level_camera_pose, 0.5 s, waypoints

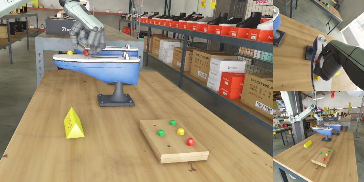R -163 135 845, -14 99 3, 97 14 -21, 2, tips 23 41 129, 24 71 131, 8 53 78, -14 50 69. Base. Camera 297, 2 29 96, 100 -6 0
R459534461486599503597514479002t500500500i500500500m500500500r500500500 B500500500

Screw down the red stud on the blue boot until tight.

R459534462489599508579514440000t500509496i502489494m500500499r500500499
